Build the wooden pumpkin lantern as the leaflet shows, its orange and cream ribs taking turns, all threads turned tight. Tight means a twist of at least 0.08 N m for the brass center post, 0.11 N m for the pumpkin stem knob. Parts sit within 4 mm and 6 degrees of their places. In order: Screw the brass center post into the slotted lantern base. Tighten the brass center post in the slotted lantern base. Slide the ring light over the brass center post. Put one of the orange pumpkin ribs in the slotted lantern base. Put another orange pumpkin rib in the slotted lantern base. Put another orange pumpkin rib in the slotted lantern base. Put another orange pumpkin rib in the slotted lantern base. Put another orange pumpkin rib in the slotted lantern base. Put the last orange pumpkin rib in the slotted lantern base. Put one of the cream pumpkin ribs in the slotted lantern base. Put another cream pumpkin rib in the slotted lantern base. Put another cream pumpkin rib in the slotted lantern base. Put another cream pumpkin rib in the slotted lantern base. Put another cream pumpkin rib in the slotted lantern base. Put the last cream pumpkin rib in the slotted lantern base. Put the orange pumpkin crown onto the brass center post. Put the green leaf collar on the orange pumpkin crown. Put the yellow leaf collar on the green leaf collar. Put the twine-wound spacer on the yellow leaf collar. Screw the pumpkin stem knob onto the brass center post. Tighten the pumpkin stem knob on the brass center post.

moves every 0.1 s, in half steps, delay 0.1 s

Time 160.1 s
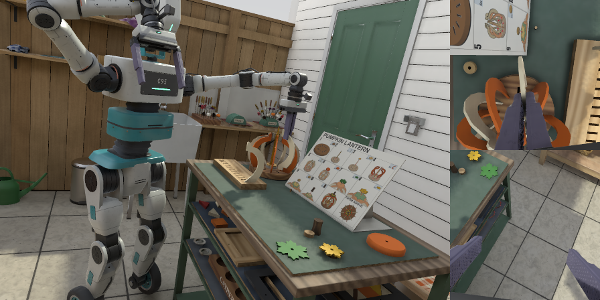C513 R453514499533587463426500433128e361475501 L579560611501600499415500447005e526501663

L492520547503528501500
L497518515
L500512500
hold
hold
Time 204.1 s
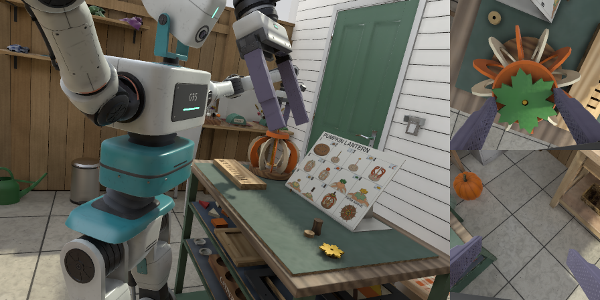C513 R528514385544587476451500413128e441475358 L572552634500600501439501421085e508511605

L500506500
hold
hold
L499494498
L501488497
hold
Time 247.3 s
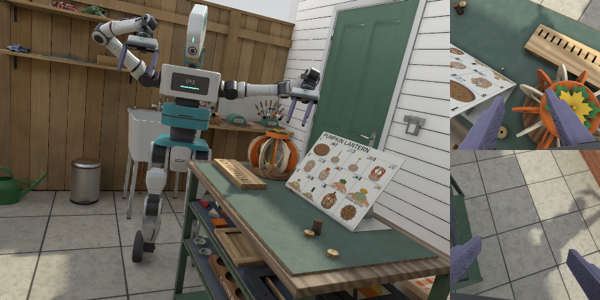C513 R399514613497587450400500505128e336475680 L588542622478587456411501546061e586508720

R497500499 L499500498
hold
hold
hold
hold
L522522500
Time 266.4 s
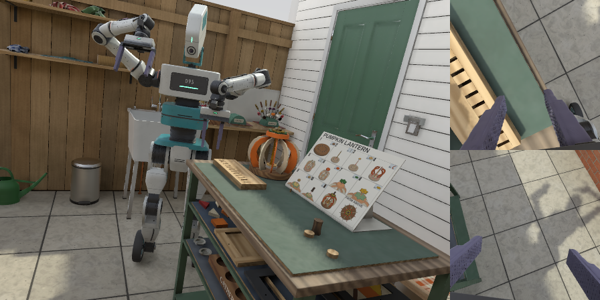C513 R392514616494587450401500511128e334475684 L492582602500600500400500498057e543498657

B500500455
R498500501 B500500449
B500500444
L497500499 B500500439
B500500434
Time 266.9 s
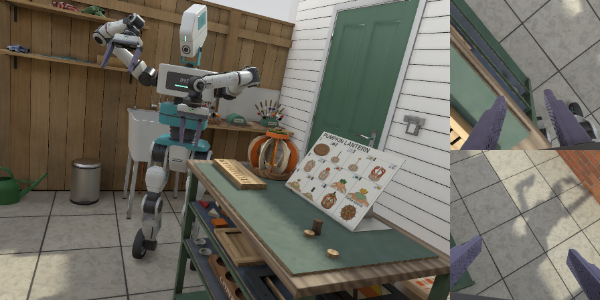C513 R371514629485587452405500530128e327475706 L466582596500600500401500517057e528498641

B500500430
R498500501 B500500427
B500500424
B500500422
B500500420
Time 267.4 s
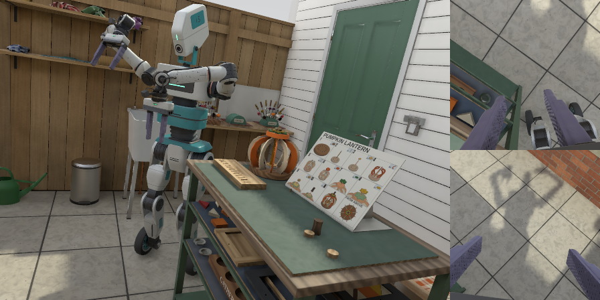C513 R346514654472587458416500555128e325475740 L428582597500600500410500543057e500498623

B500500418
B500500417
B500500416
B500500417
B500500418
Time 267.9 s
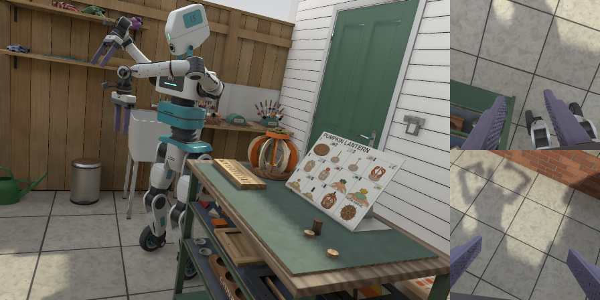C513 R327514690461587469438500578128e333475778 L387582610500600500428500569057e464498612

B500500419
B500500421
B500500424
B500500427
B500500430
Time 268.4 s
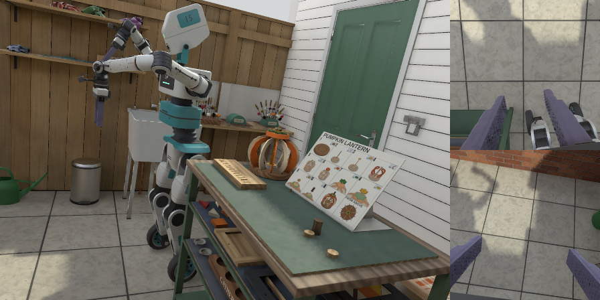C513 R320514729453587482464500593128e353475811 L353582634500600500452500588057e427498613

B500500434
B500500439
B500500444
B500500449
R501500497 B500500454
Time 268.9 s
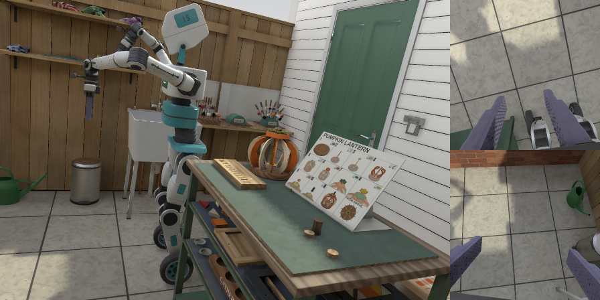C513 R323514759450586493487500599128e375475832 L333582659500600500474500597057e399498622

L502500499 B500500460
B500500467
B500500473
L499500498 B500500480
B500500486
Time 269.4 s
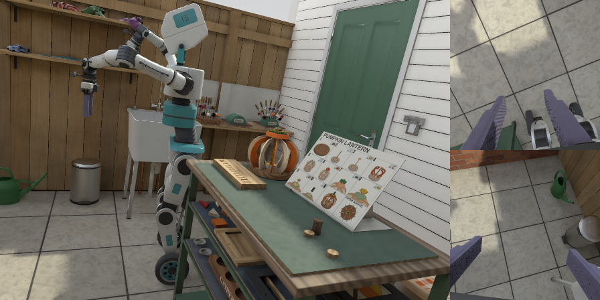C513 R328514775450586500500500600128e390475841 L325582675500600500487500599057e384498630

R499500498 L501500497 B500500493
B501500499
R499500498 B503500505
B507500509
B510500512
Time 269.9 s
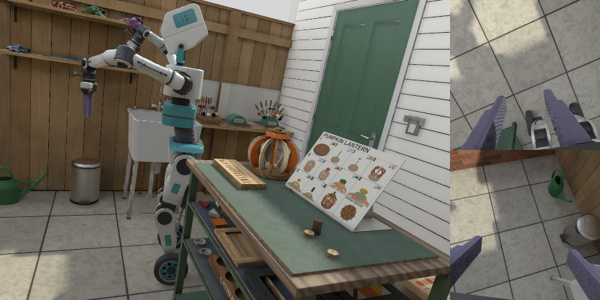C513 R328514776450586501501500600128e392475842 L323582675500600500488500599057e381498631

B514500516
B517500520
R499500498 L499502498 B520501524
B524501528
B527501532
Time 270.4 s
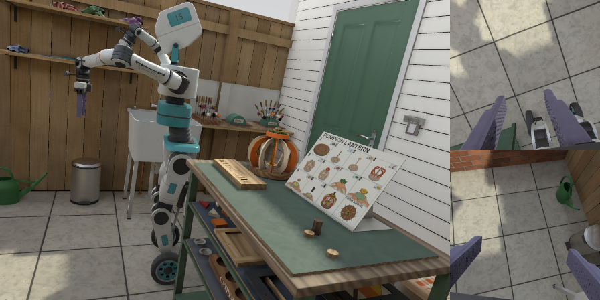C513 R316514765450586497494500600128e377475836 L319582665500600500481500598057e380498625

B530501536
L500500500 B533501540
R499500498 B536501543
B538502546
B541502550
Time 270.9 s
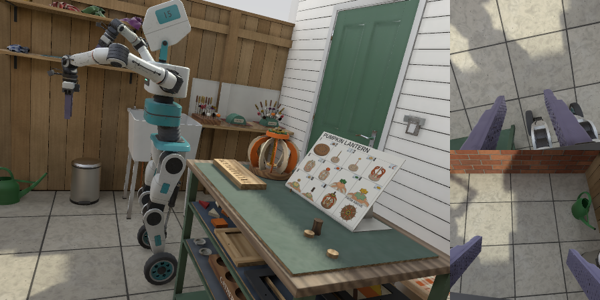C513 R294514741451587490479500598128e346475821 L313582642500600500466500594057e379498613

B544502553
R499500498 B547502556
B550503559
L501500497 B552503563
B554503565
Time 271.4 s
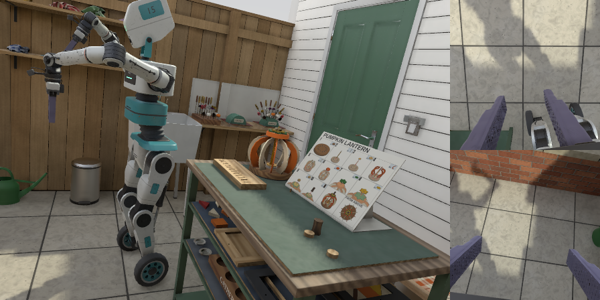C513 R271514701454587479459500591128e305475791 L310582609500600500447500585057e381498595

B556504568
B558504570
R501500497 B560504572
B562504574
B564504577
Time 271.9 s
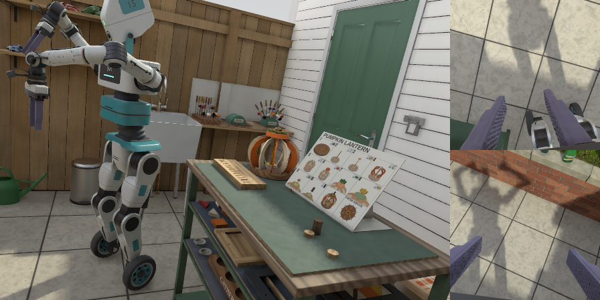C513 R255514646461587468436500577128e264475743 L317582567500600500426500568057e389498573

B565505579
B566505580
B567505581
B569505583
B570506584
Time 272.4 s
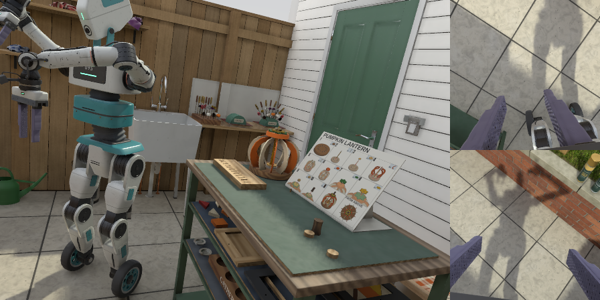C513 R254514581473587458416500554128e235475677 L338582525500600500409500542057e405498552

L502502499 B571506585
B571505585
B571505586
B571506586
B572506586
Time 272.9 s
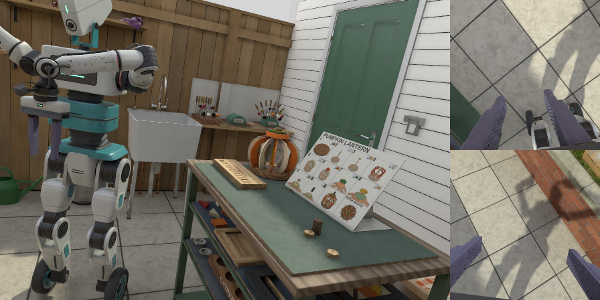C513 R276514514488587452403500524128e226475599 L374582488500600500401500510057e428498536

B572506586
B572506587
B571506586
B570505585
B570505584
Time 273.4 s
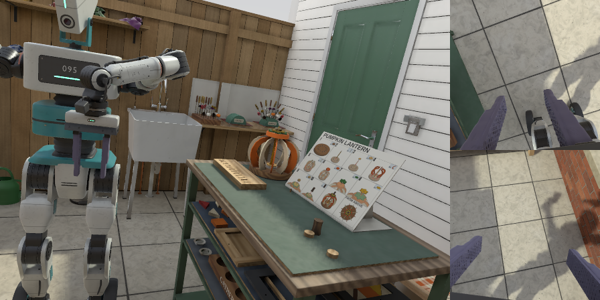C513 R319514457504587450400500491128e244475521 L420582464500600500403500477057e455498527

B569505584
B568505582
B567505581
B566505579
B565505578
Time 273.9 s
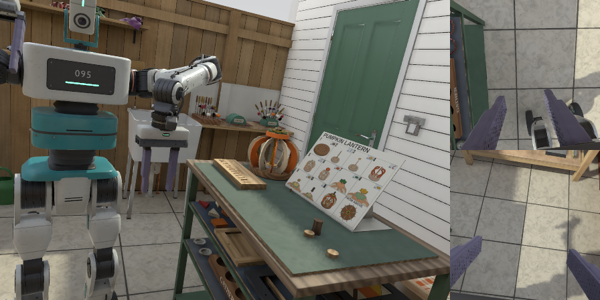C513 R375514419520587454408500460128e285475456 L469582458500600500415500448057e483498529

B563505576
B561504574
B559504571
B557503569
B555503566
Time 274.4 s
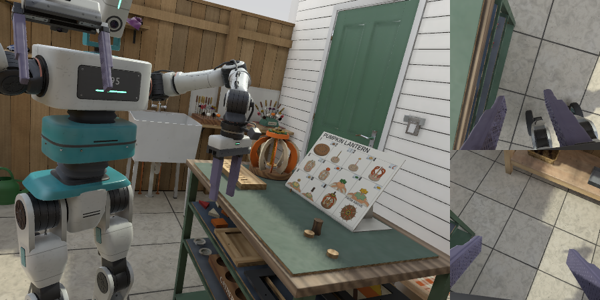C513 R434514402532587462423500436128e337475411 L512582465500600500433500426057e506498537

B553503564
B551503561
B548503558
B546502555
B543502552
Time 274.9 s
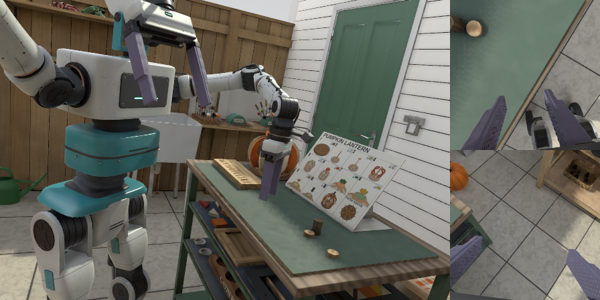C513 R484514400540587470441500420128e390475386 L546582480500600500452500412057e523498549

L499500498 B540502548
B537502544
B534501541
R497500499 B531501538
B529501534
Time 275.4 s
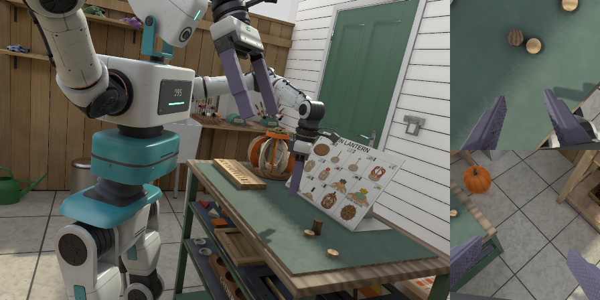C513 R521514407545587478455500410128e432475376 L568582496500600500468500405057e534498560

B526500530
B522500527
B518500523
B515501519
L499498498 B512500514
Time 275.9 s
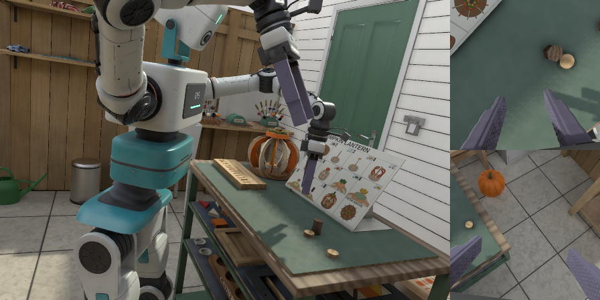C513 R542514413547587482465500406128e459475373 L580582507500600500478500402057e540498568

R499500498 B509500510
B506500506
R497498499
hold
hold
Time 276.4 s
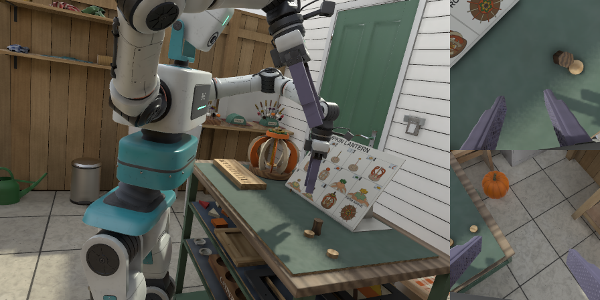C513 R548514415547587484468500405128e467475373 L583582510500600500481500402057e542498570

hold
hold
L506510481500524500500
L511522463500548500500
L515530450500564500500
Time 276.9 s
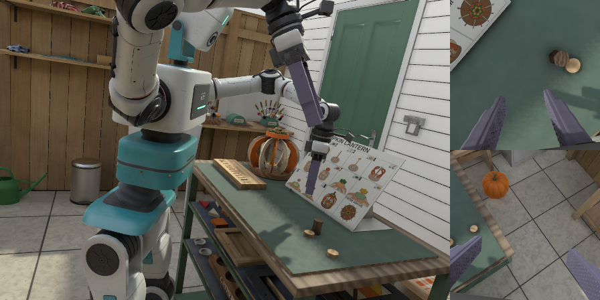C513 R548514415547586484468500405128e467475373 L584583507500600500469500405057e542499569

L518534442500574500500e514532444
L517536440500580500500e512532436
L517534440499578498500e509536439
L516530447499570498500e506536445
L514526457499556498500e502528452
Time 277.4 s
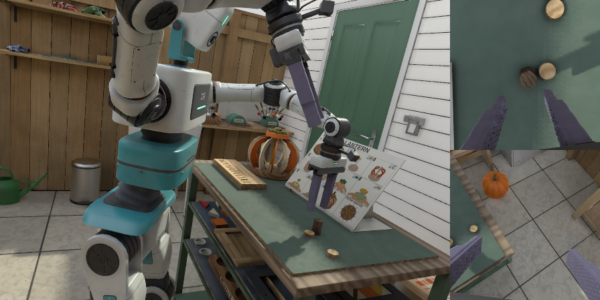C513 R548514415547587484468500405128e467475373 L588592491499600500415500447057e546508553

L508514476499532498500e502516472
L503504492e499500494
Le500496500
L500500500500500500500
hold
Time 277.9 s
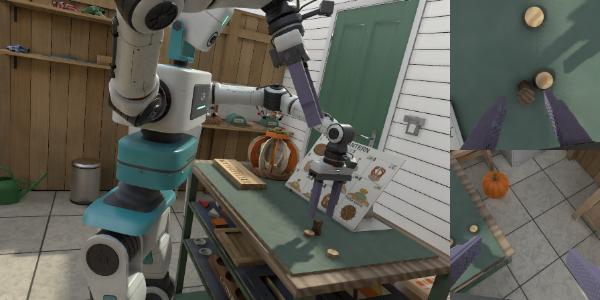C513 R548514415547587484468500405128e467475373 L590595487500600500406500466057e546512546

hold
L500532500
L498562501
L498562501
L500542500
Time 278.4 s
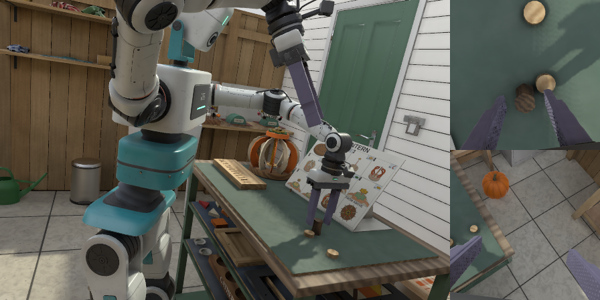C513 R548514415547587484468500405128e467475373 L589603487500600500406500466057e546516545

L500524500
L502510499
hold
L500510500
hold
hold
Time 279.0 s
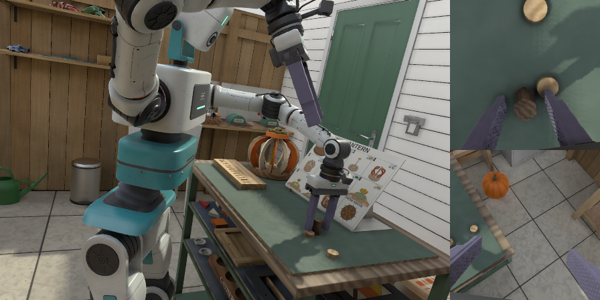C513 R548514415547586484468500405128e467475373 L589607487499600500406499466057e546519545

L500510500501498497500
hold
L500510500500498500500
hold
hold
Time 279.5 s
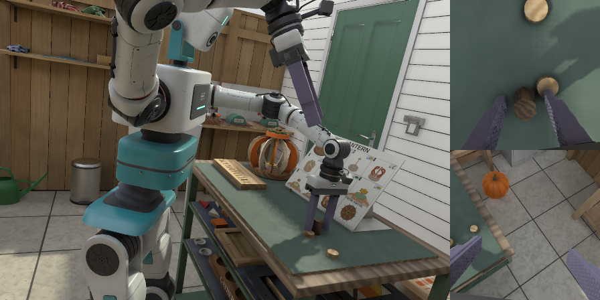C513 R548514415547586484468500405128e467475373 L589607487499600500406499465057e546519545

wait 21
L500502500
L500496500501500497460
L500494500501500497460
L500496500500500500460
L500498500
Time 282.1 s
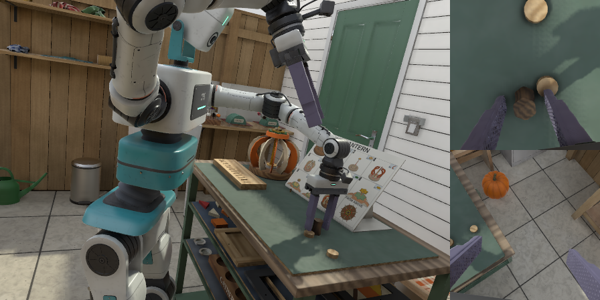C513 R548514415547587484468500405128e467475373 L589606487500600500406500465055e547519546

L502500499500500500460
L502500499500500500473
L500500500
hold
hold
hold
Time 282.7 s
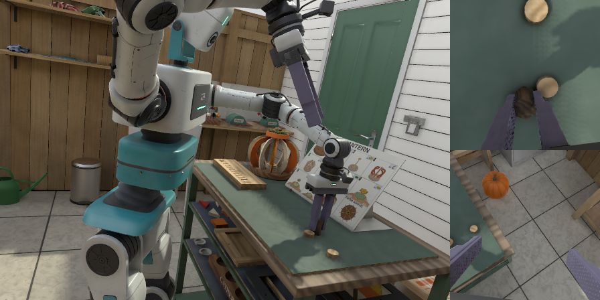C513 R548514415547587484468500405128e467475373 L589606487500600500406500465026e546519545

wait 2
L500478500
L500456504500498500500e498468510
L497448524500480500500
L494450550500460500500
L492448573500442500500
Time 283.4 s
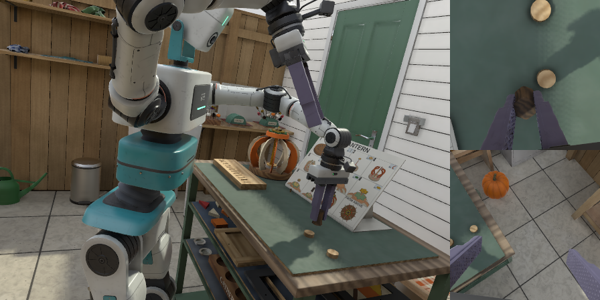C513 R548514415547587484468500405128e467475373 L589597491500600500411500455026e546513549

L491448588501430502500e488454582
L489448598501422502500e481452586
L487448603501414502500e472456591
L486450610501410502500e464462592
L488450614501408502500e458466589
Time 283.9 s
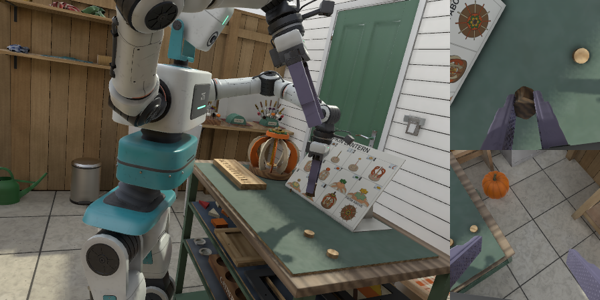C513 R548514415547587484468500405128e467475373 L586583516501600500462500407026e542501572

L487452616501406502500e453470584
L487452616501404502500e449476580
L487452616501402502500e444482575
L487452616501402502500e442488572
L487452616501404502500e447506567
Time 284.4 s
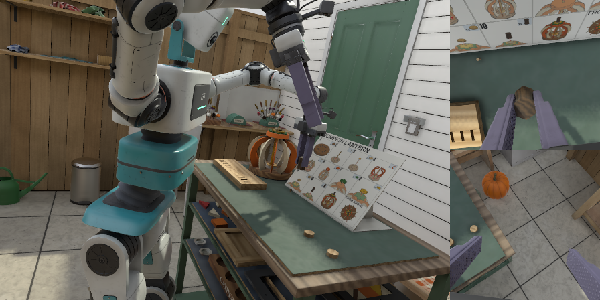C513 R548514415547587484468500405128e467475373 L582569548500600500550500413026e528493596

L487454616501404502500
L488454618502402499500
L486454619502402499500
L486454619501402502500
L488456618501402502500e463506528
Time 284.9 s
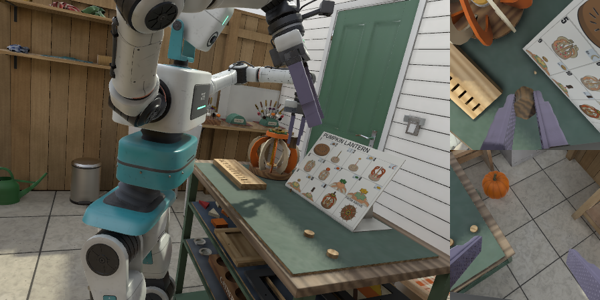C513 R548514415547587484468500405128e467475373 L578557580500600499599499488026e512496613

L490458617503404501500e464502523
L489458615503406501500e471502517
L488462614503408501500e477502512
L489466611503410501500e486500507
L491470606502416499500e493496504
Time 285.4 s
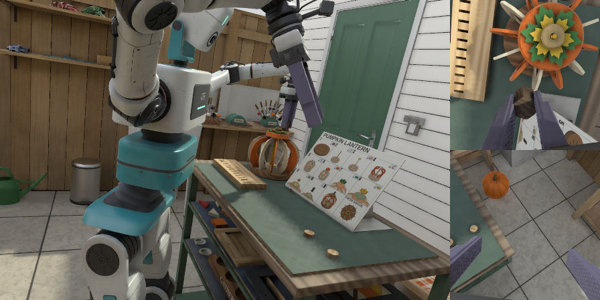C513 R548514415547587484468500405128e467475373 L575546612500600499571501571026e503498619

L493478596502424499500e497494499
L494490581503436501500
L496500563503450501500
L498510537503472501500
L502516513
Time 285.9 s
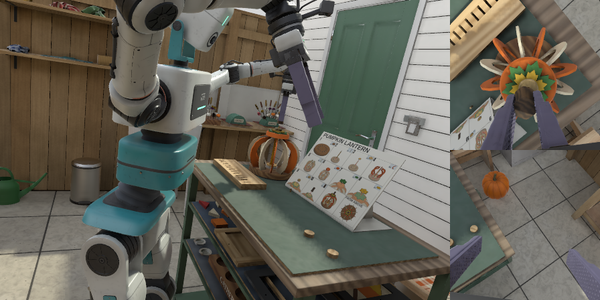C513 R548514415547587484468500405128e467475373 L572542634500600499518501598026e502497619

L503512501502500499500
hold
hold
hold
L497504499
L497506499
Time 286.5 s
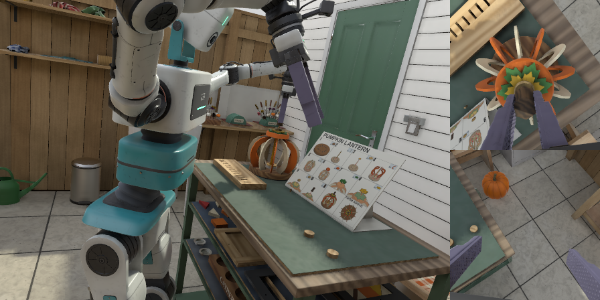C513 R548514415547587484468500405128e467475373 L573544634500600500517500599026e502498620

L498506501
L500506500
L500508500
L500510500
L500508500
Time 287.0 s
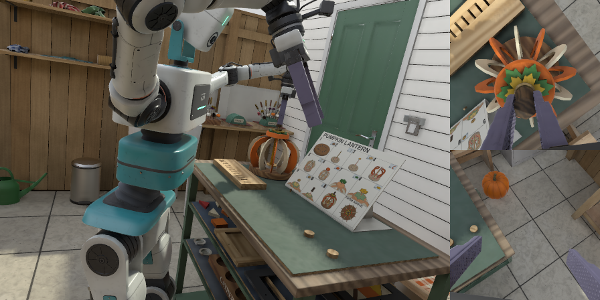C513 R548514415547587484468500405128e467475373 L572547634500600500517500599026e501500620

hold
hold
L500502500500548500500
L500502500500598500500
L500502500500616500500
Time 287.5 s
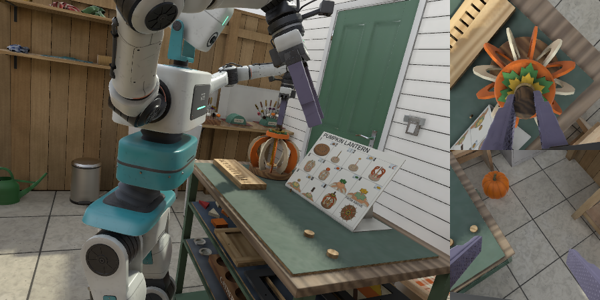C513 R548514415547587484468500405128e467475373 L572547634500600500541500591026e501500620

L500502500500616500500
L500502500500616500500
L500502500500616500500e498500501
L500502500500616500500
L501502502500618500500
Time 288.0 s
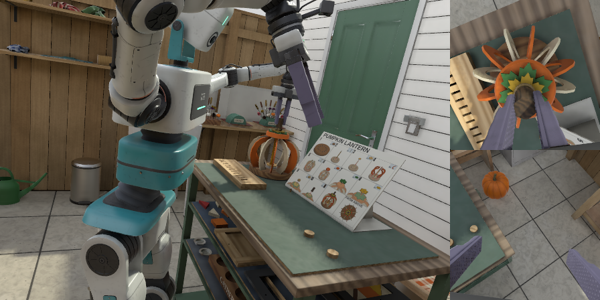C513 R548514415547587484468500405128e467475373 L572547634500600500600500505026e501501621

L501502502500618500500
L500502500500616500500e498498501
L500502500500616500500
L501502502500618500500
L501502502500618500500
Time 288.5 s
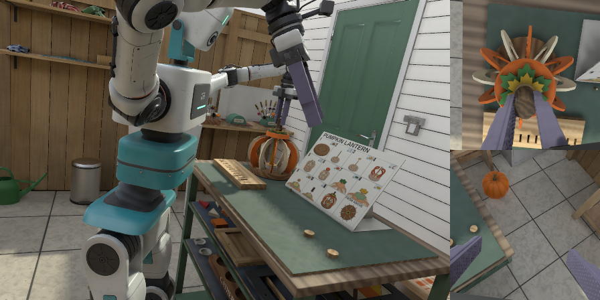C513 R548514415547587484468500405128e467475373 L572547634500600500549500413026e501502621

L502502499500616500500e497498499
L502502499500616500500
L502502499500616500500
L502502499500618500500
L502502499500618500500e497496499
